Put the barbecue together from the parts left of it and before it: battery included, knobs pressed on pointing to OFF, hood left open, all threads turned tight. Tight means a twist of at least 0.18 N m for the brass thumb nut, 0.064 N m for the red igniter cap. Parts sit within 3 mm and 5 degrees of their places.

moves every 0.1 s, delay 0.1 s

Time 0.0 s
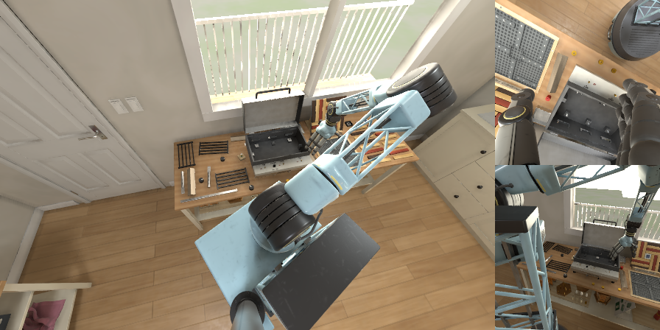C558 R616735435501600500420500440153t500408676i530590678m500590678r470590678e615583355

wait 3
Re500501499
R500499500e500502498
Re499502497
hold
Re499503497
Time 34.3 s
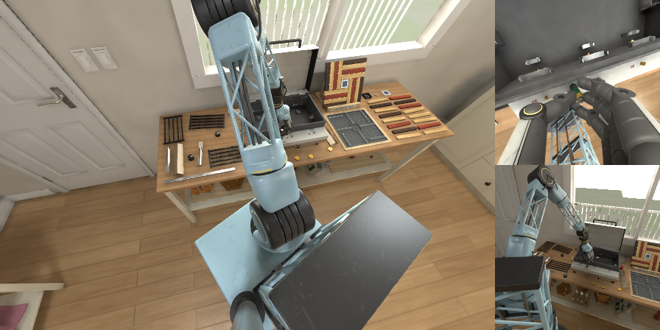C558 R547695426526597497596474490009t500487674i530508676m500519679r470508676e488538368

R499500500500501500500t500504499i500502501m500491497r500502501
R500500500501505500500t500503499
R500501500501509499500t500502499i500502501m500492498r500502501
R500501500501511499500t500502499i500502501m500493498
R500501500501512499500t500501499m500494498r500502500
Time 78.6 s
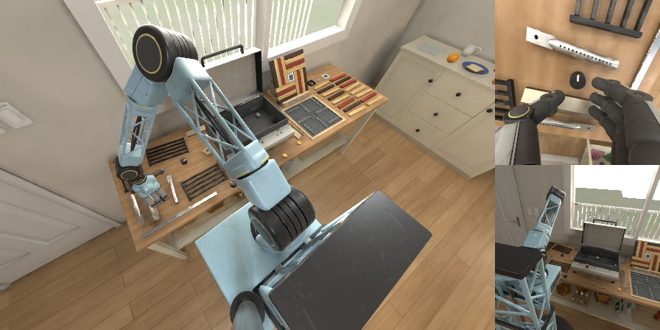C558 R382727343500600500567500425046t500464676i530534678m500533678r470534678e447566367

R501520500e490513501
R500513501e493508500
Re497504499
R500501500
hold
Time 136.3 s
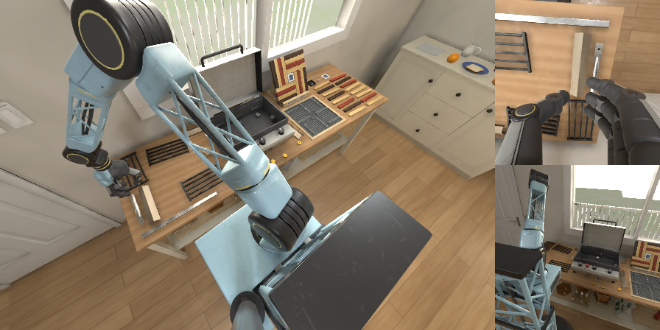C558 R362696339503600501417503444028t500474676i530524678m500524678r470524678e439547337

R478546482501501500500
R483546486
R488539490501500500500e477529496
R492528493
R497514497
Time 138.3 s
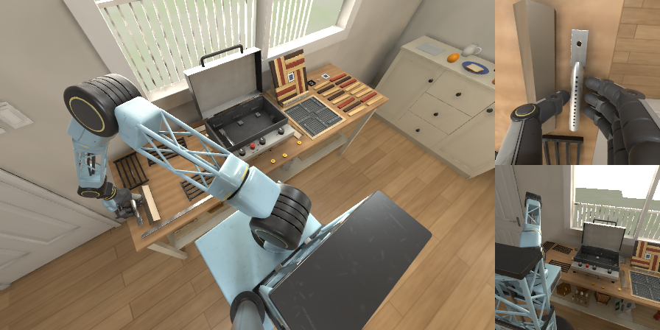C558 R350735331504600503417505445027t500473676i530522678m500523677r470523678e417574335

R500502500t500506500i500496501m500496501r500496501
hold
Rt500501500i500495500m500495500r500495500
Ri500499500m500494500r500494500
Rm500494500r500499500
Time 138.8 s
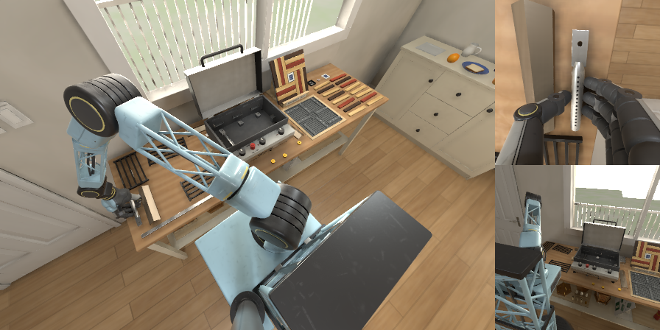C558 R349734331504600503417504445020t500476677i530519678m500519678r470518678e418574335

Rt500506498i500498499m500500499r500499499
Rt500512496i500496498m500499498r500498498
Rt500516494i500493498m500496498r500495498
Rm500494498r500493498
Rm500493498
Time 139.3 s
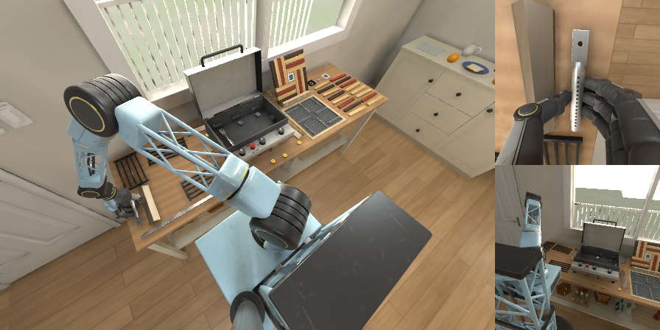C558 R350734331504600503417505445017t500478675i530519678m500519678r470519678e417574335

Ri500492498
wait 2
R501495501
R501487501
R501476501
R501469500
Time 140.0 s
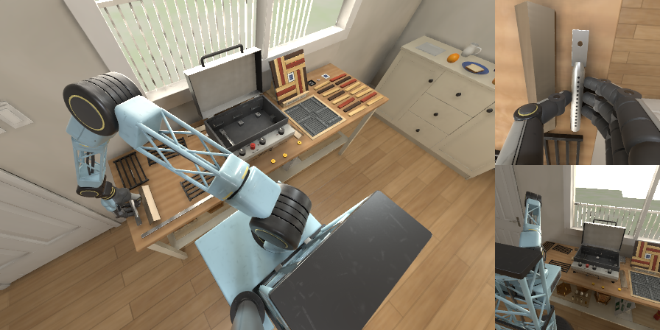C558 R350731331504600503417505445017t500478675i530519678m500519678r470518678e420571335

R500471500
R500478500
R500488500
R500495500
hold
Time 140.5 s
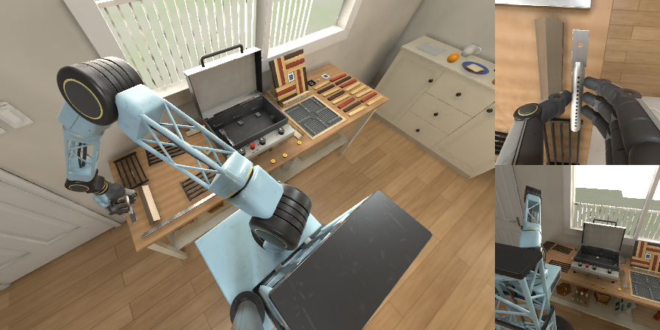C558 R350720331504600503417505445017t500478675i530519678m500519678r470518678e423564334

hold
R504488504500505500500
R509474508500510500500
R515461512500515501500
R519457514500519500500
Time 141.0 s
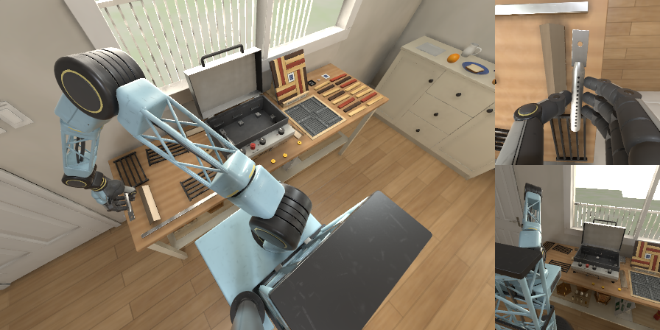C558 R353711334504600503410504456017t500478675i530519678m500519678r470518678e428556334

R523456518499521500500
R527458521499522500500
R532463526500523500500
R535469528500524500500
R538477530500524500500
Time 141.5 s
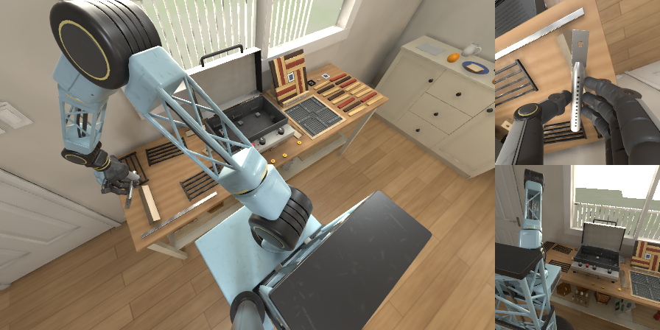C558 R368690346503600501400503496017t500478675i530519678m500519678r470518678e445538333

R540484532500524500500
R542491534500523500500
R542496535500522500500
R543499535500521500500e523489511
R544499535500521500500e523491511
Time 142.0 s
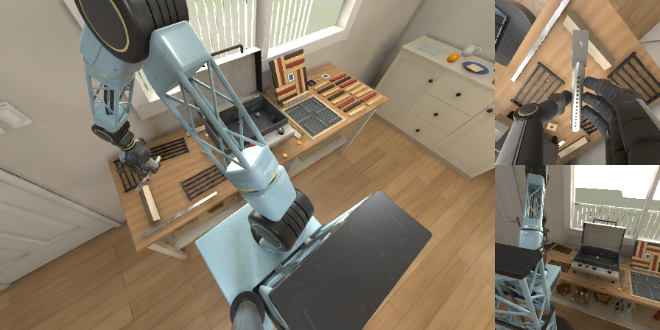C558 R390686363502600500407502537017t500478675i530518678m500519678r470518678e459529335

R544500535500522500500
R543500534500522500500
R543500534501522500500
R543499535501522500500
R543500534500523500500
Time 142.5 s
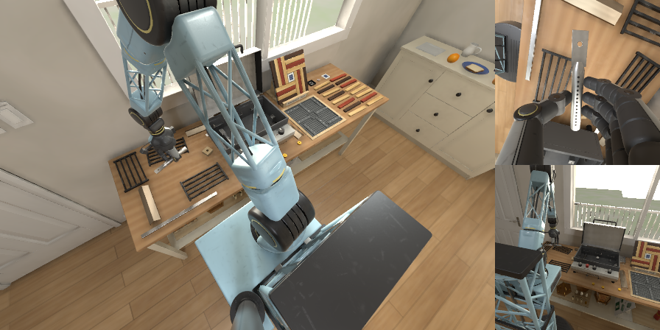C558 R414686381501600500429500571017t500478675i530518678m500519678r470519678e470525339

R543500535500524500500
R543500535501524500500
R543499534501524500500
R543499534501525499500
R543500535501526499500
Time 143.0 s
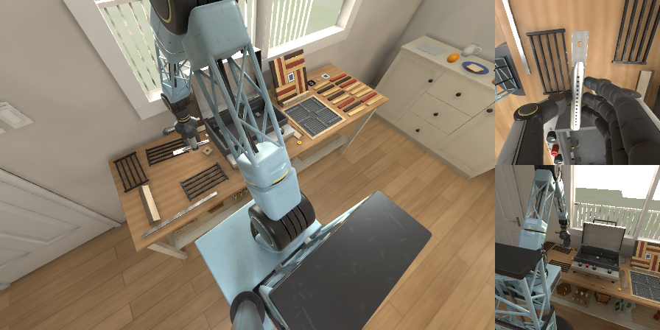C558 R437686399501600501467500595017t500478675i530518678m500519678r470519678e478524344

R542500534501526500500
R543500534501527500500
R543500534501527499500
R543500535501527499500
R543500535501528499500
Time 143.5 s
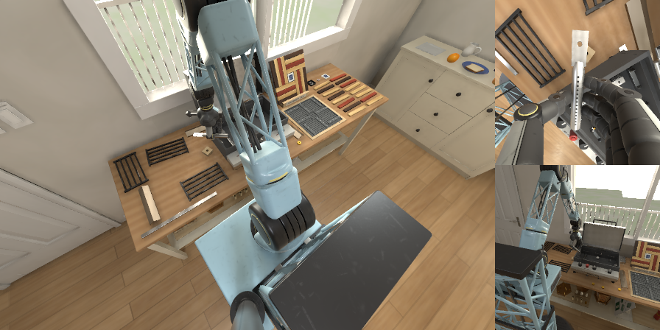C558 R459686416502600501517499599017t500478675i530518678m500519678r470519678e483525349

R544500534501528499500
R544500534501528500500
R543500534502528500500
R543501534502527499500
R541503533501525499500
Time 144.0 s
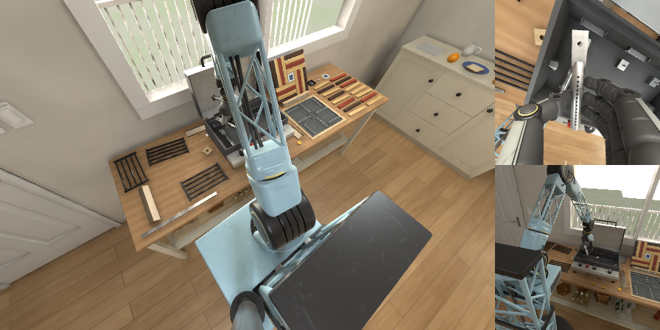C558 R482686434503600502563497577017t500478675i530518678m500519678r470519678e486530358

R540510532501521499500
R539518531501517500500
R532526525501512500500
R523532518501508499500
R512537509501504499500t500512496i500492497r500492497
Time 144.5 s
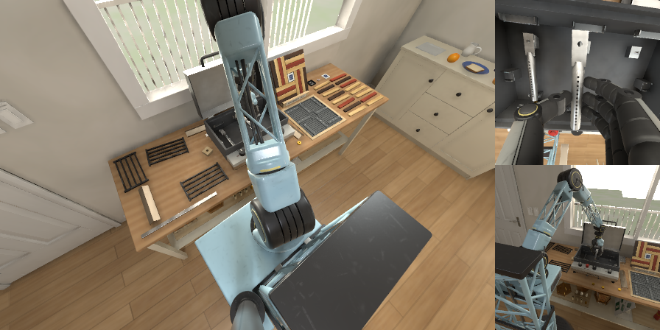C558 R500697448504600501583496556017t500478675i530518678m500519678r470519678e489541372

R504539503
R500534500
R499526500
R499515500
R500505499500500500500
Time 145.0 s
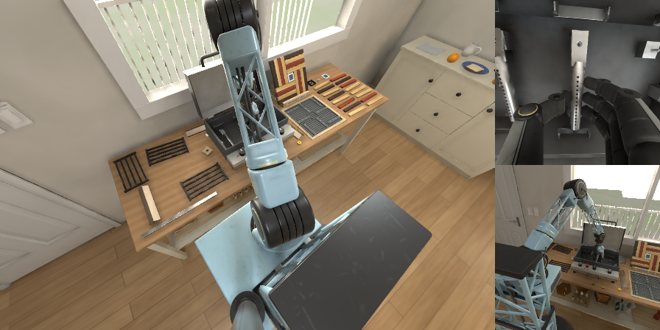C558 R502713449505600502583495555017t500478676i530518678m500518678r470518678e489551380

hold
hold
R500500500498500502500
R500500501497501504500
R502502501
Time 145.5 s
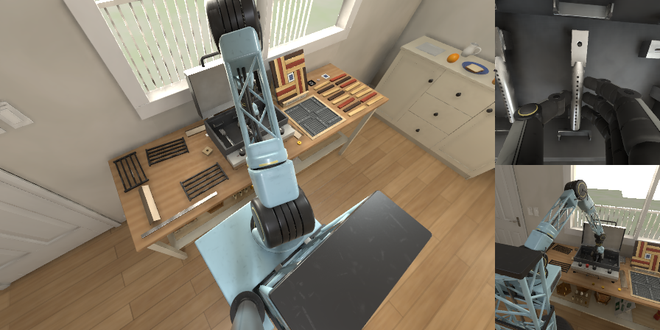C558 R502713449502600499584499555017t500478676i530518678m500518678r470518678e491551381

R501504501499500501500
R498503500
R498501500
R499500499
R500500498
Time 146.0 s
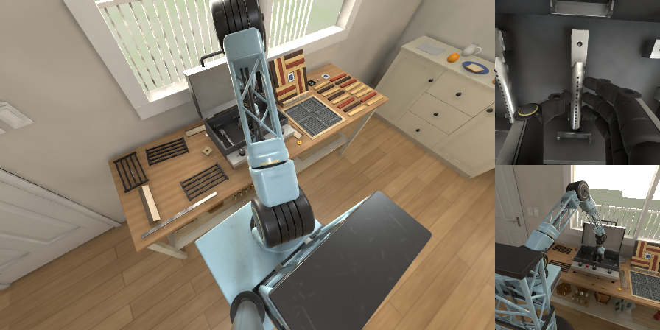C558 R501714449501600499584500555017t500478676i530518678m500518678r470518678e492552382

R500502499
R500504500
R500506501
R500507501
R500506500
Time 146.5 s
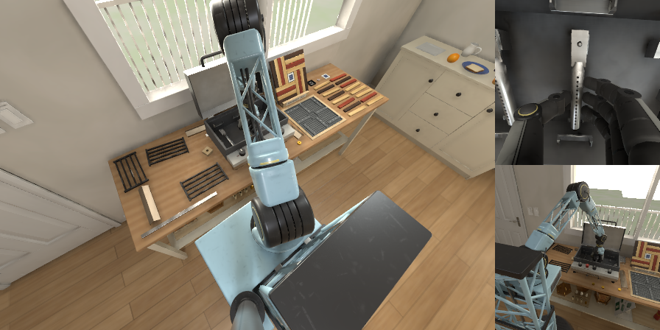C558 R501716449501600499584500555017t500478676i530518678m500518678r470518678e492553383

R500504500
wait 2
Rt500506498i500496499m500497499r500497499
Rt500501500i500499500m500500501r500499500
Rt500499500i500501500m500501500r500501500
hold
Rt500499500i500501500m500501500r500501500
Rt500499500i500501500m500502500r500501500
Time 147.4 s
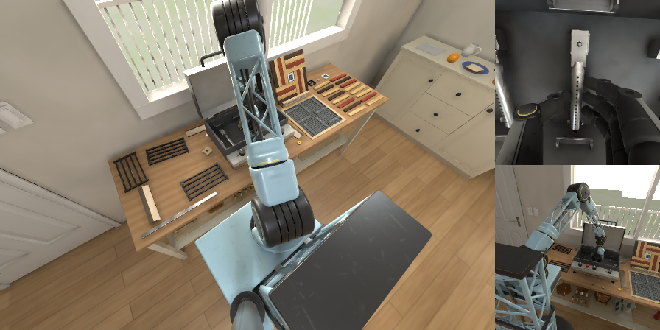C558 R501717449501600499584500555020t500476676i530519678m500519678r470519678e492554384

Rt500496500i500505500m500505500r500505500
Rt500495500i500504500m500504500r500504500
Rt500497500i500504500m500503500
Rt500499500m500502500r500502500
hold
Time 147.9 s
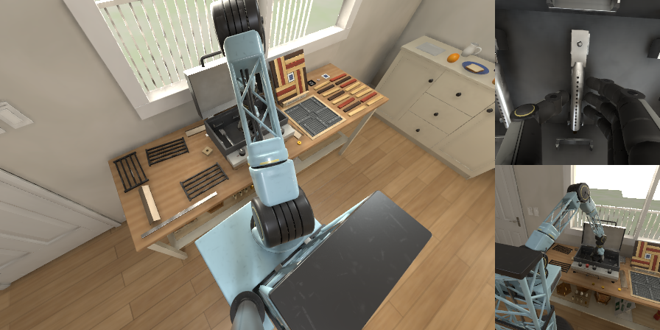C558 R501717449501600499584500555029t500472676i530524678m500524678r470524678e492554384

R500499500i500501500
Rr500501500
hold
hold
R500490500
R500478500
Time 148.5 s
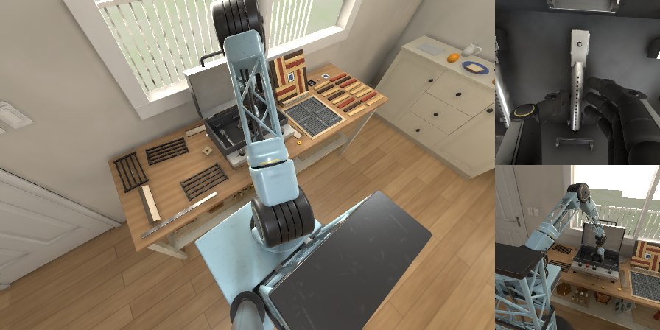C558 R502716449501600498584500555030t500472676i530525678m500525678r470525678e492553383

R500464500
R498457499t500499500i500502500m500502500r500502500
R490454495500497500500t500495500i500505500m500505500r500505500
R479458489499492500500t500492500i500508500m500509500r500508500e499472473
R465472483499487500500t500490500i500510500m500511500r500510500e494479476
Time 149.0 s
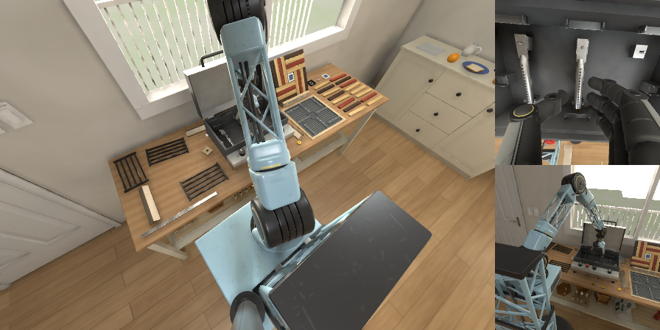C558 R497695447501600499581500559038t500468676i530530678m500530678r470530678e492539371

R454487479500484500500t500489500i500511500m500511500r500511500e486486481
R449497476500483500500t500488500i500512500m500511500r500512500e482491483
R448497476500482500500t500488500i500512500m500511500r500512500
R449498476500482500500t500487500i500512500m500512500r500512500
R448497477500483501500t500487500i500512500m500512500r500511500
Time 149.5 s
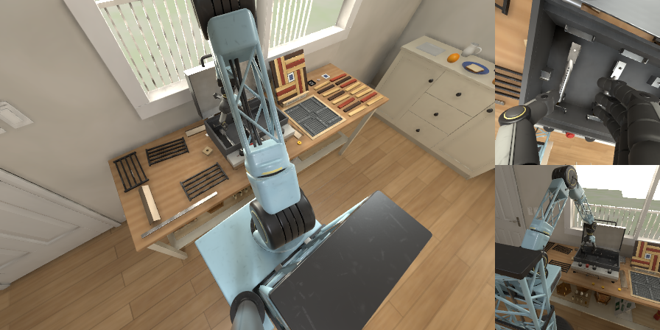C558 R471691436501600500559500581072t500452676i530547678m500547678r470547678e483534361

R448498478500483501500t500487500i500511500m500512500r500511500
R448498480500483500500t500488500i500511500m500511500r500511500
R446498482500483500500t500488500i500511500m500511500r500512500
R445499484499484500500t500488500i500512500m500511500r500512500
R445499487499485501500t500488500i500512500m500512500r500512500
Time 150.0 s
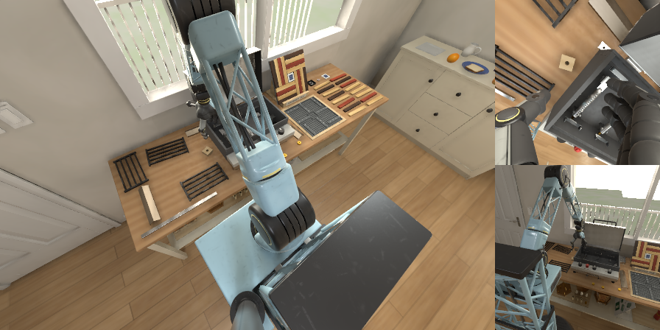C558 R443690426501600500531500595107t500434677i530564679m500564679r470565678e473534356

R445499489500485501500t500488500i500511500m500512500r500511500
R444499491500486501500t500488499i500510499m500510499r500510499
R444499493500486500500
R444500496500487501500r500503500
R445501497500487501500t500498500
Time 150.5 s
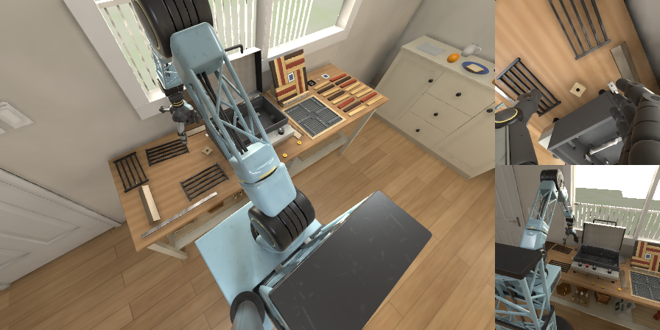C558 R414689422501600500505500600134t500420676i530578678m500577678r470578678e461540354

R445504498501487501500m500501500
R445509498501487501500
R447517498500486501500
R450524499500486501500
R456532499500487501500
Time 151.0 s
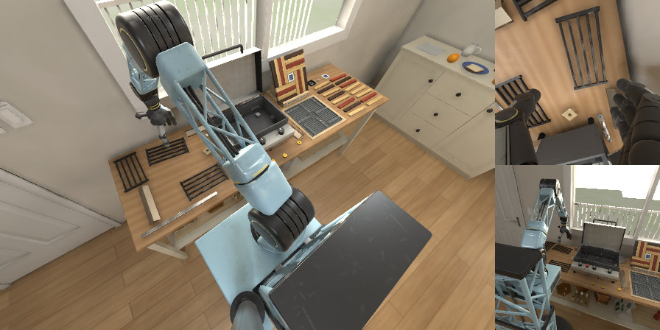C558 R385696421500600500480501598136t500419676i530578678m500578678r470578678e448554357

R460537499501487501500
R467542499501488501500
R474543499501490501500
R482538500500492501500
R488529500500494501500
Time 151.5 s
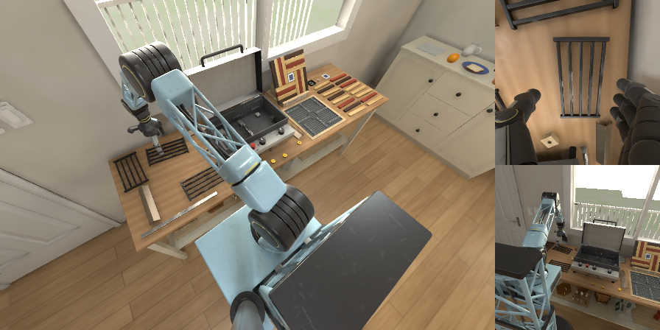C558 R369716421501600500460501592136t500419676i530578678m500579678r470578678e436575363

R495516500
R498505499501499501500
hold
R501499500
hold
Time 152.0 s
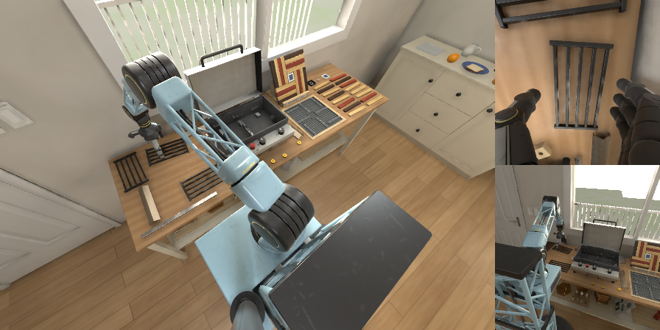C558 R367721421500600500458500591136t500419676i530578678m500579678r470578678e435578363

hold
hold
R500500501
hold
hold
hold
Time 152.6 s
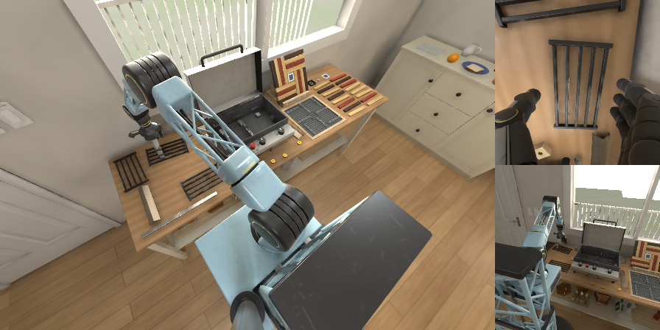C558 R367721421500600500458500591136t500419676i530578678m500579678r470578678e435578363

R501512501
R502524503
R502529503
R501525502
R501519501
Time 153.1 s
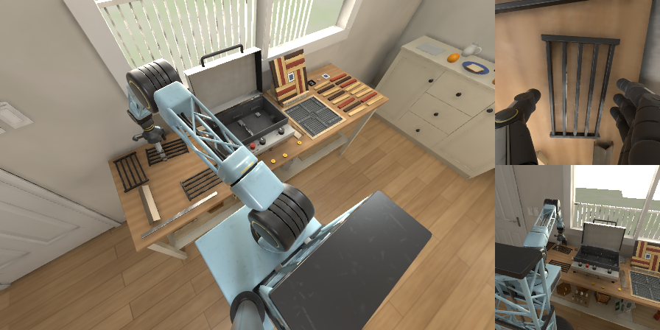C558 R368731422500600500458500591136t500419676i530578678m500579678r470578678e433585366

R501515500
R500508500
hold
hold
Rt500502500i500497501m500497501r500499500
Rt500506500i500494500m500494500r500495500
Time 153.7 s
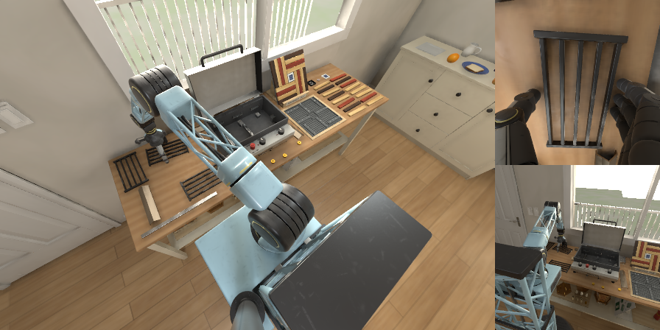C558 R368735422500600500458500591136t500419676i530578678m500578678r470578678e433588366

Rt500509500i500491500m500491500r500492500
Rt500511500i500495500m500495500r500489500
Ri500499500m500495500r500495500
Rm500500501r500499500
Rt500498501i500497501m500498501r500498501
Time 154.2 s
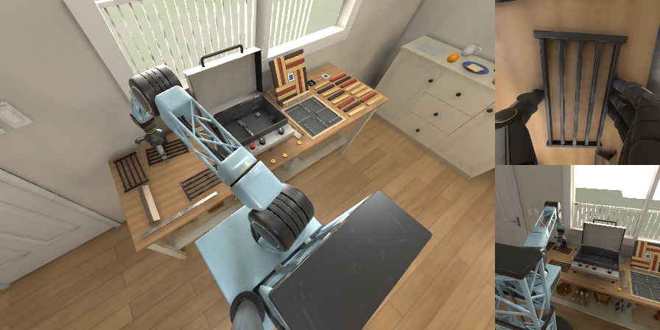C558 R368735422500600500458500591121t500427676i530572678m500571678r470571678e433588366

Rt500501502i500495501m500496501r500496501
Rt500504502i500494501m500494501r500494501
Rm500495500
Rt500507500i500494500m500494500r500494500
hold
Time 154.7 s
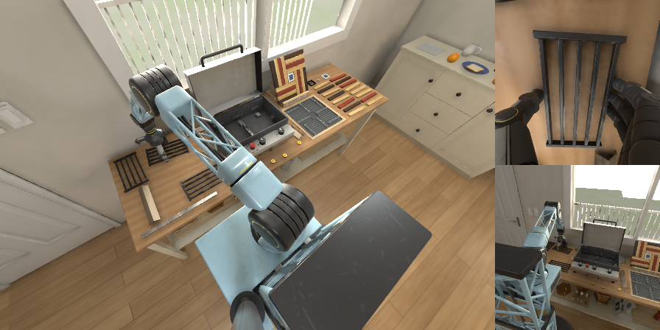C558 R368735423500600500458500591121t500426676i530569678m500570678r470570678e433588366

hold
R505501489t500508501r500495501
R510501479500498500500
R514501471500497500500
R514501470500497500500
R514501470500497500500
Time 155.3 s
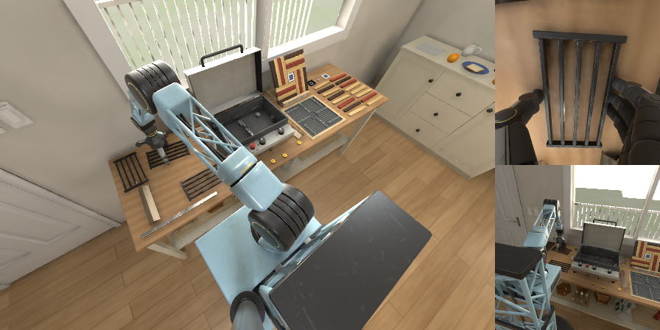C558 R372735415500600500455500589120t500427676i530570678m500570678r470570678e433581363

R514501470500497500500
R514501470500497500500
R514501470499497500500
R515501469500497500500
R515501469500497500500
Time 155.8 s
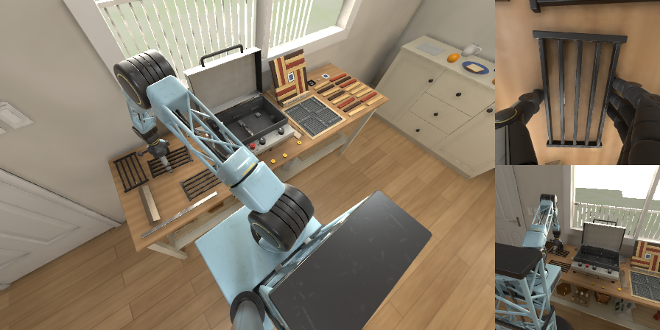C558 R378735400500600500450500587120t500427676i530570678m500570678r470571678e434572357

R514501469499498500500
R514501471500498500500
R514501472500497500500
R512501476
R507501486
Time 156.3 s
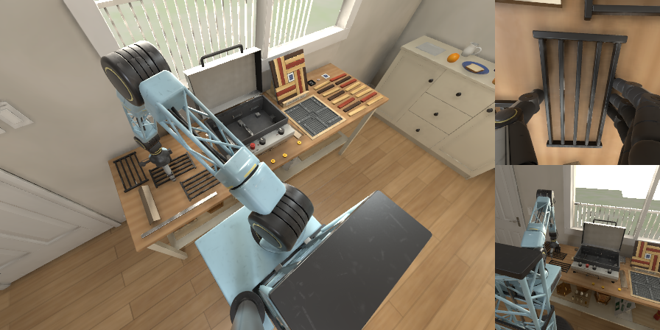C558 R385735386500600500445500584120t500427676i530570678m500570678r470571678e434566353

R503501494
hold
hold
Rt500504501i500495501m500495501r500495501
R501499499t500501500i500498500m500498500r500498500
Rt500499500i500501500m500501500r500501500
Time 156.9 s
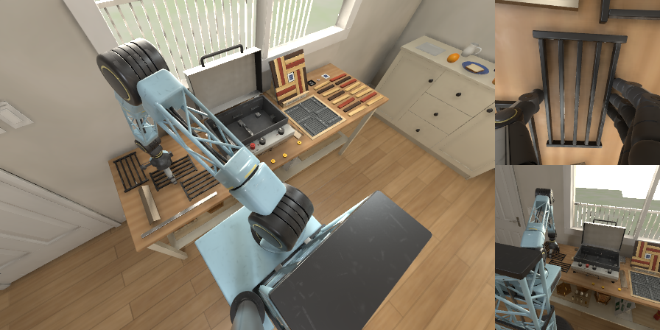C558 R386735383500600500445500584121t500426676i530570678m500570678r470571678e433565352

R500497499
R500493500i500501500m500501500r500501500
R500488500t500499500i500501500m500501500r500501500
R500481500500499500500t500497500i500504500m500504500r500503500
R500476500t500494500i500507500m500507500r500507500e512483499
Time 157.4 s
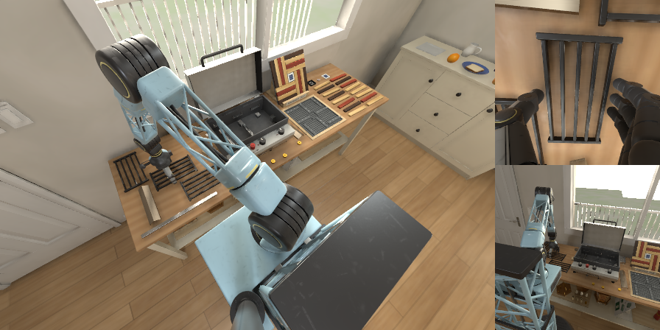C558 R386730383500600500445500584125t500425676i530573678m500573678r470573678e435561350

R500474500r500506500e513482498
R501477501e510484496
R500486500m500501500r500501500
hold
hold
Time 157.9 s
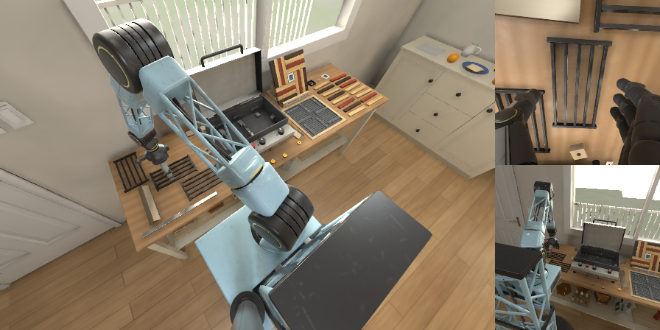C558 R386721383500600500445500583136t500420676i530578678m500578678r470578678e439555349

hold
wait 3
R499500500
hold
hold
hold
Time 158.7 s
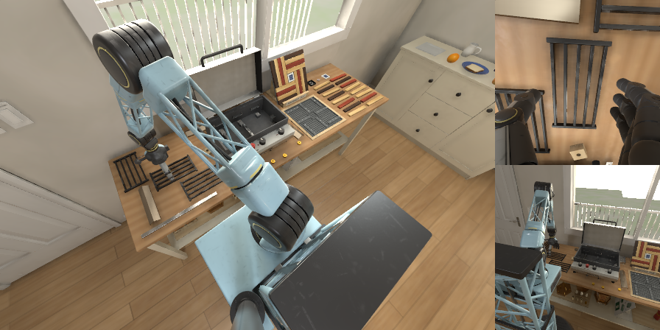C558 R386721383500600500445500583136t500419676i530578678m500578678r470578678e439555349

R503499513500501501500t500504500i500496500m500496500r500496500
R505499527t500508500i500492500m500492500r500493500
R508500537t500511500i500490500m500490500r500490500
R508500538501501500500t500510500i500489500m500489500r500489500
R508499538t500507500i500489500m500489500r500489500
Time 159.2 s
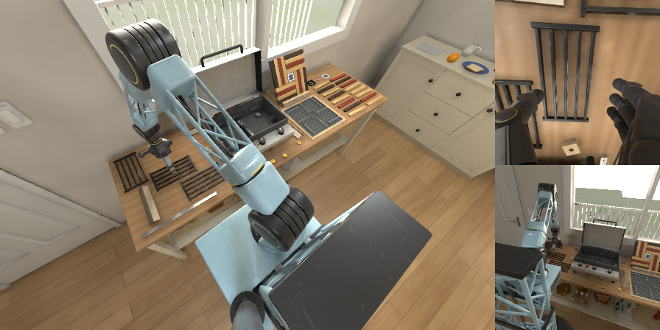C558 R389721396499600500446499584116t500429676i530568678m500568678r470568678e443558356

R507499539501501501500t500506500i500489500m500489500r500489500
R508500541t500506500i500489500m500489500r500489500
R508500540501501501500t500507500i500489500m500489500r500489500
R507499539t500509500i500488500m500489500r500489500
R508499539501501500500t500509500i500495500m500495500r500495500
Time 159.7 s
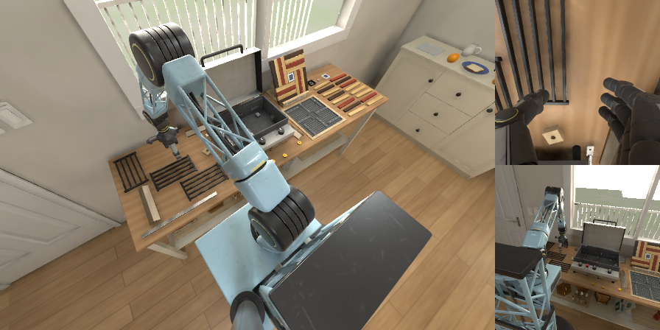C558 R393720417498600502447498585090t500438676i530550678m500551678r470551678e449563366

R508499539501502500500t500510499i500495500m500495500r500495500
R508500539t500510500i500496500m500496500r500495500
R507499540501501501500t500510500r500496500
R508500539501501501500t500502500r500498500
R508499540t500504500i500496500m500496500r500496500
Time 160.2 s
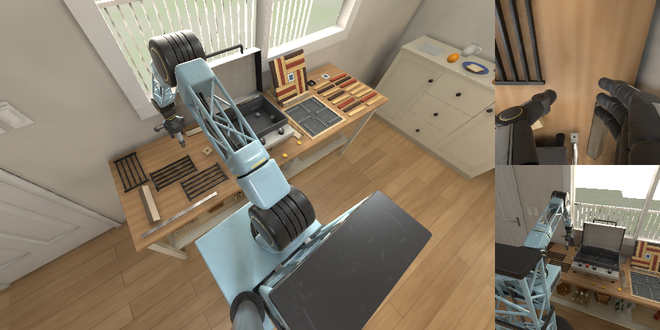C558 R397720438498600502449497586072t500450676i530545678m500545678r470545678e454570375

R507499539502501501500t500502500i500500501m500499500r500499500
R507499539i500499500
R507500537501501501500t500502500i500501500
R507500534
R506500528501501500500
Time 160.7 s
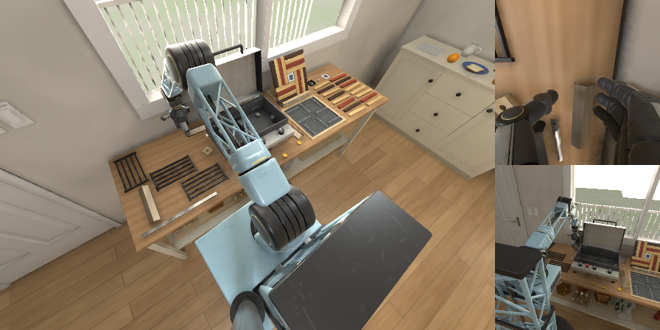C558 R401720458497600503451496587069t500453676i530544678m500544678r470544678e458580383

R503499516
hold
hold
hold
R502512500
